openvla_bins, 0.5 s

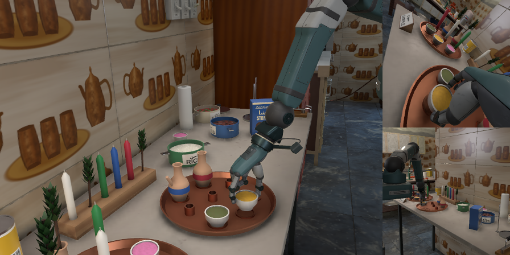R 147 185 901, 5 95 32, -93 16 -34, 39, tips 15 10 124, 15 83 125, 6 45 63. Base. Camera 529, -5 -95 -32

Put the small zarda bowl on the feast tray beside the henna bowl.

128 141 132 128 128 128 62 128 128 128 128 128 128 128 128 128 128 128 128
